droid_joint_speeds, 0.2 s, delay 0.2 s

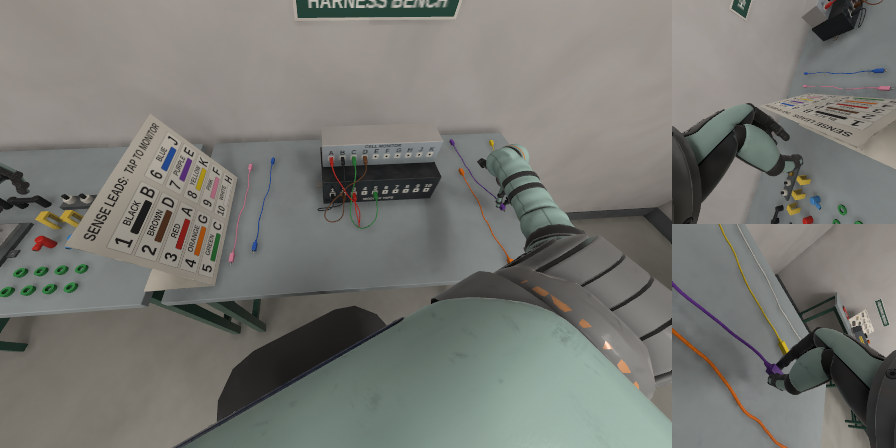R joints 4 54 16 61 47 -107 111, 240 -742 50, -16 6 -98, -34 -94 0, 2, tips 13 27 105, 13 47 106, 5 37 54. L joints 66 87 -51 105 112 -68 7, 500 324 353, 17 18 -97, -72 70 0, 15, tips 13 -20 104, 13 -59 105, 5 -36 62. Torso joints 359. Base. Head -26 55. Camera 71 -33 628, 49 -25 -83, -44 -90 1

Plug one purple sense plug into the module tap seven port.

[-0.49, 0.29, 0.29, 0.70, 0.37, 0.06, -0.82, 1.00, 0.000, 0.000, 0.000, 0.004, -0.008, -0.002, 0.000, 0.000, 0.000, 0.00, -0.01, 0.00, -0.01, 0.00, 0.00, 0.00, 0.81, 0.000, 0.000, 0.000, 0.000, 0.000, 0.000, 0.000, 0.000, 0.000, 0.000, 0.000, 0.000, 0.00, 0.00, 0.00]
